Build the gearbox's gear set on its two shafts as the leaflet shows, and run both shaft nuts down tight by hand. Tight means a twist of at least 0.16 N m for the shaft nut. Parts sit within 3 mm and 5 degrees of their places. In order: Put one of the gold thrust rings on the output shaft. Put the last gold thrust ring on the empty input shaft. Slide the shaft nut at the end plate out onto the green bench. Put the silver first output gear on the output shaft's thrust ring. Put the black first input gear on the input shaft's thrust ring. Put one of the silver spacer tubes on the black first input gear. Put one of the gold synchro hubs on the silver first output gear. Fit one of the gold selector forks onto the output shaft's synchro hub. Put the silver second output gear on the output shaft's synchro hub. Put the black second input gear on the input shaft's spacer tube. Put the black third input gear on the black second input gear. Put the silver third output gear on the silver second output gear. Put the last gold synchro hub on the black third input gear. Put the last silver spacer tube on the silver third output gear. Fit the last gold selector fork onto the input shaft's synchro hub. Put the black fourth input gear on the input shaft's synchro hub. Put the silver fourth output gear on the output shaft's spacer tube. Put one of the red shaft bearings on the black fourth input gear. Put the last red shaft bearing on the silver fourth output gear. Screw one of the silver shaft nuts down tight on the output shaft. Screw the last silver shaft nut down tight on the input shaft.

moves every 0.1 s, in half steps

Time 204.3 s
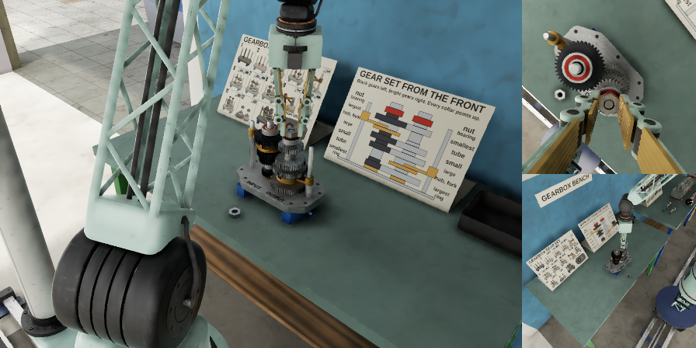C534 R520642512500600500600500492029e492475433

hold
hold
R500500502500500500514
R500500502500500500512
hold
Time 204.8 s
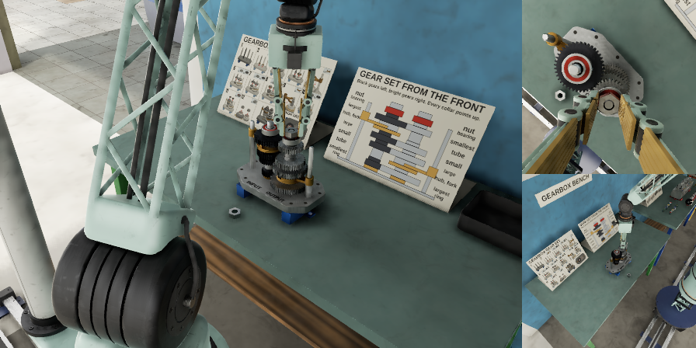C534 R520642513500600500600500492039e492475433

hold
hold
hold
R500500500500482500500
R500500500500448500500
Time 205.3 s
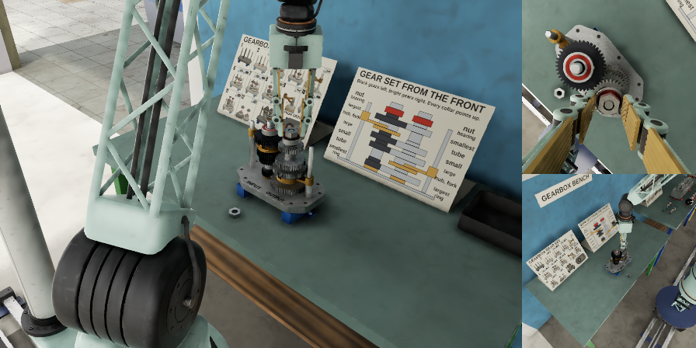C534 R520642513500600500600500502041e492475433

R500500500500424500500
R500500500500418500500
R500500500500418500500
R500500500500416500500
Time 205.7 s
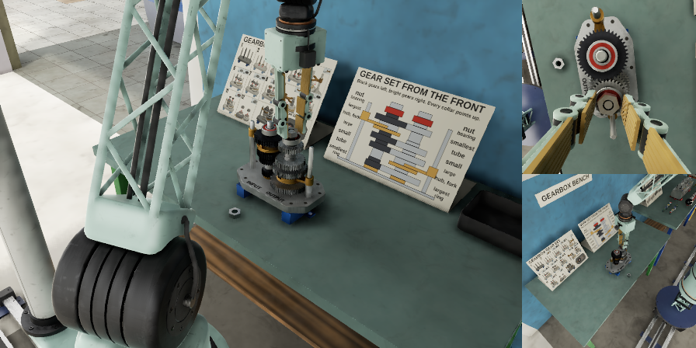C534 R520642513500600500581500558041e492475433

R500500500500416500500
R500498500500416500500
R500500500500418500500
R500500500500418500500
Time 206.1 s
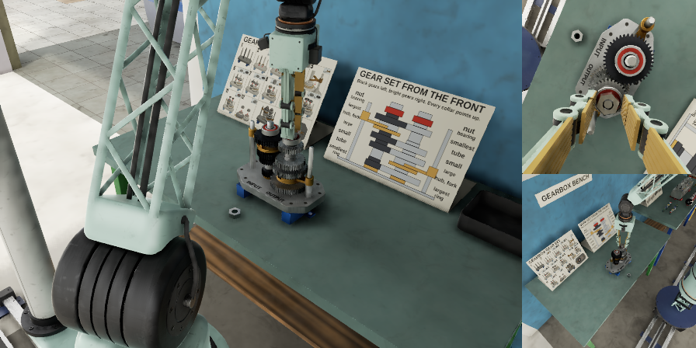C534 R520642513500600500532500595041e491475433

R500500500500418500500
R500500500500418500500
R500500500500416500500
R500500500500416500500
